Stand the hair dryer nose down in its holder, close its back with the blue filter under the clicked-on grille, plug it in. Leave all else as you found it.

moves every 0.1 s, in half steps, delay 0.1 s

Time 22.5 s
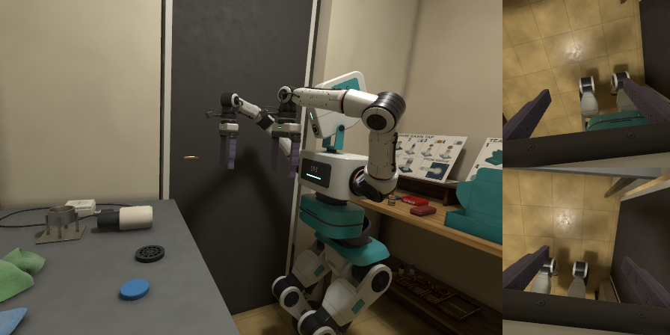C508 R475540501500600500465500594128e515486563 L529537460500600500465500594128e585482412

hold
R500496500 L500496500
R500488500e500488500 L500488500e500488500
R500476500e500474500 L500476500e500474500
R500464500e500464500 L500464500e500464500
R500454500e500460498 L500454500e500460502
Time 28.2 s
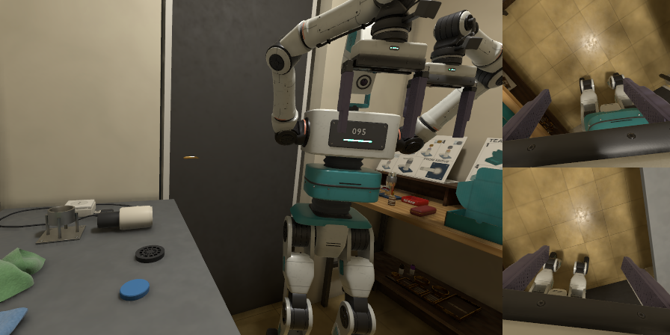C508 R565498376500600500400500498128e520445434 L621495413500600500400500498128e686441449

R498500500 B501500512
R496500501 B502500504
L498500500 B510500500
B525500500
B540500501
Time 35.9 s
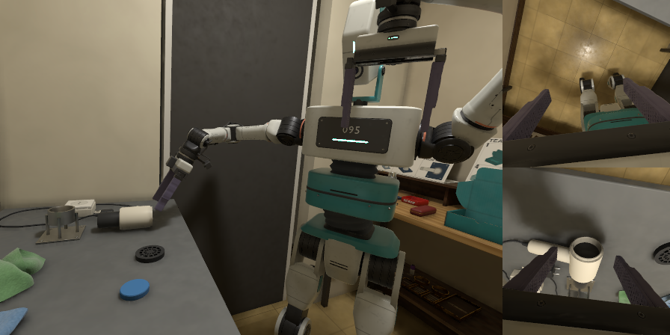C508 R422570447454587479542500409100e476505532 L563495371500600500418500557128e637441363

R479544487500500500495
R482534491
R489520496
hold
hold
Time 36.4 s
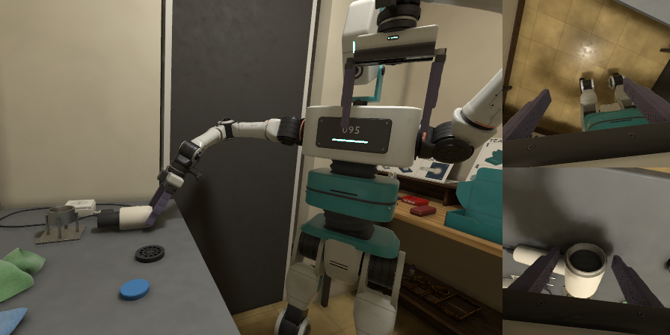C508 R416580444455587479543500410092e472501526 L563495371500600500418500557128e637441363

R500498500498498500460
R500500500500498500460
R500500500500500500460
R500500498500500500490
R500500500500500500490
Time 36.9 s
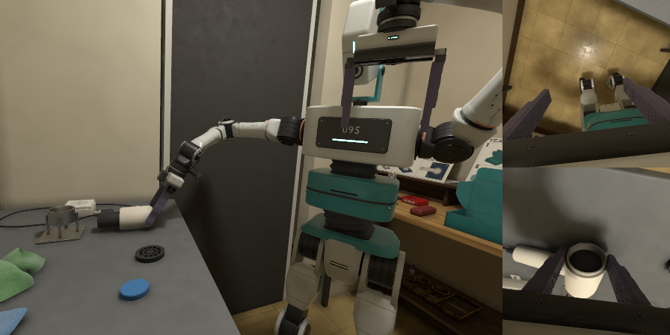C508 R417580444455587478543500410071e472501527 L563495371500600500418500557128e637441363

R500500500500500500490
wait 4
R500474500504496501500
R500444502511490502500
R494416503517482505500
R489404508525476506500
R476412514532470506500
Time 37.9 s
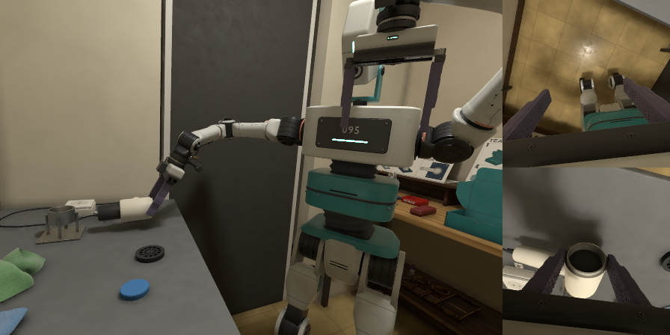C508 R416570445456588482550507414071e472501527 L563495371500600500418500557128e637441363

R463430521536466508500
R455444522536464508500
R455450518536464508500
R453452512538464509500
R451452509538462509500
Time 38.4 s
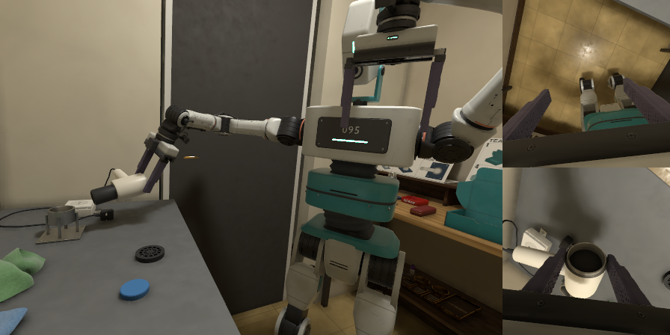C508 R407552451456590498573534441071e468497520 L563495371500600500418500557128e637441363

R448454505538462507500
R447456501538464507500
R451458497536464508500
R450458491536462510500
R451460487538462509500
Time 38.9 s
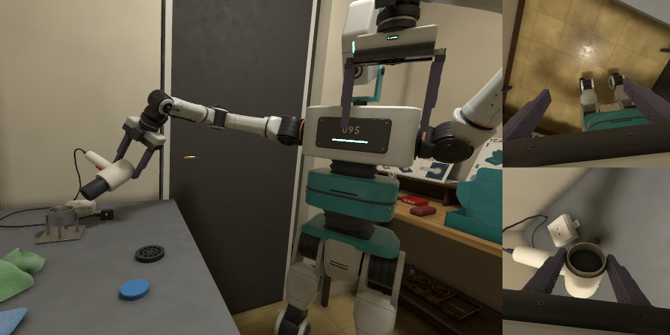C508 R393541452450586514585551487071e463490508 L563495371500600500418500557128e637441363

R452462482538464507500e494474454
R453462476536464508500e496472454
R454460472536462508500
R457464467538462507500
R459468465538462507500
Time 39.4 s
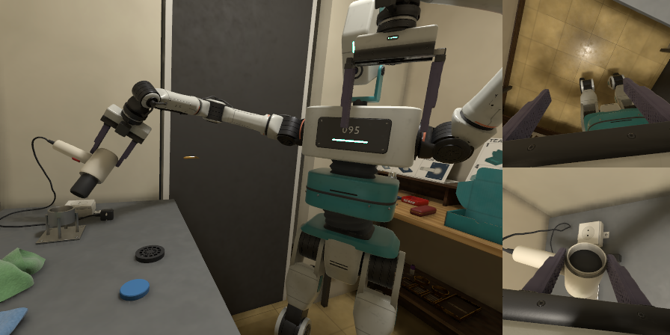C508 R381532447440577524579552532071e461483494 L563495371500600500418500557128e637441363

R462470458536462508500
R464472456536462508500
R467476453536464506500
R471480452538464505500
R477486449538462507500
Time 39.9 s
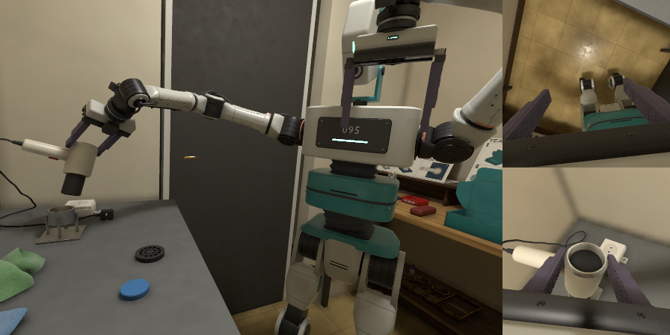C508 R369523435427563526555533577071e461481480 L563495371500600500418500557128e637441363

R479490449536462508500
R483498450534466506500
R488508453531468505500
R493524471521480502500
R498532490509492503500
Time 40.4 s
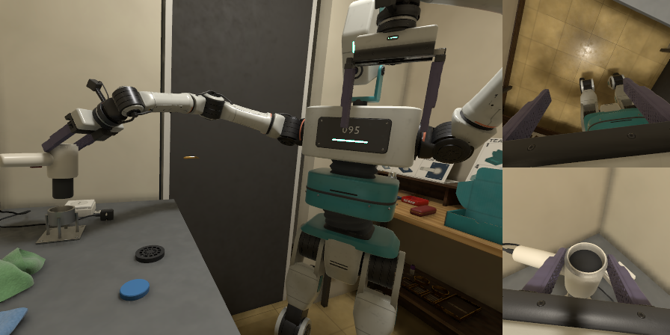C508 R363523421416551519524503597071e462482471 L563495371500600500418500557128e637441363

R500522498
hold
hold
hold
hold
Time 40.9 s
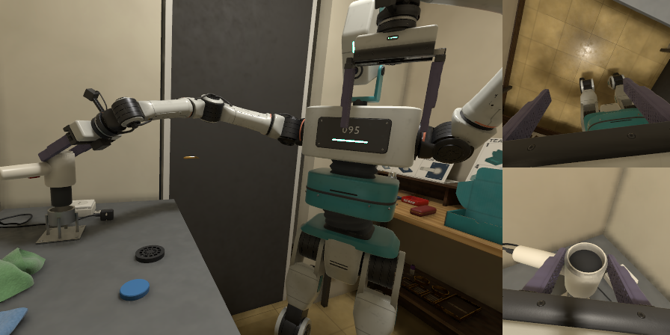C508 R362528420415550518520499598071e461484470 L563495371500600500418500557128e637441363

hold
hold
hold
R502516500498498500500
R502536498
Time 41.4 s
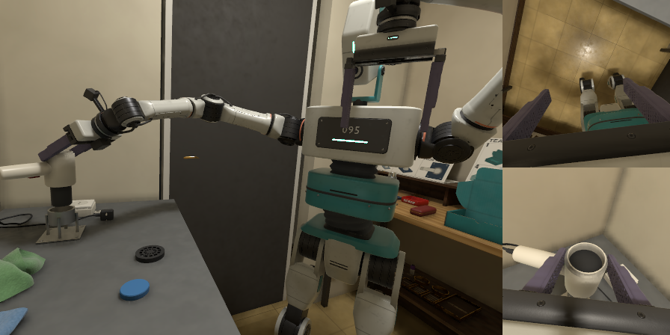C508 R362528420415550518520500598071e461484470 L563495371500600500418500557128e637441363

R500550500
R500550498
R502548500
R502540502
R502530500
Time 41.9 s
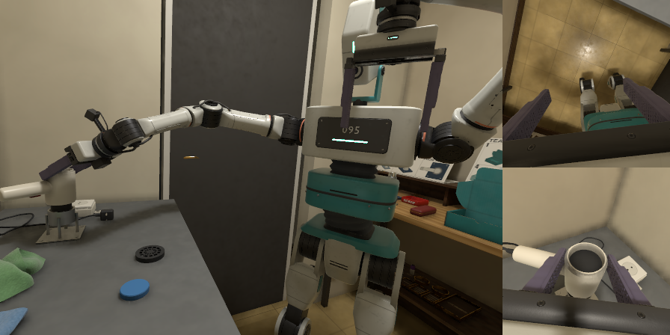C508 R362542420415550517519500598071e461489469 L563495371500600500418500557128e637441363

R502520500
R502510500
R500504500500500498527
hold
hold
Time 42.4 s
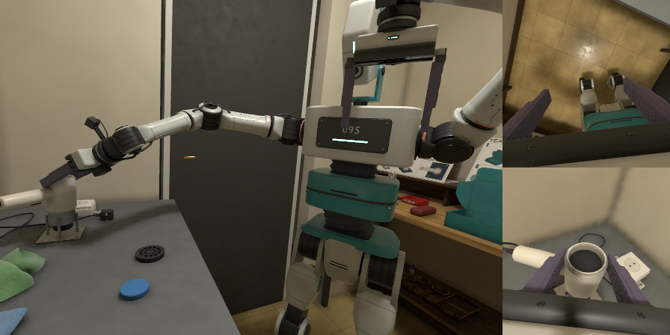C508 R362546420415551517519500598071e461491468 L563495371500600500418500557128e637441363

hold
hold
hold
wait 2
R520484496
R541468493
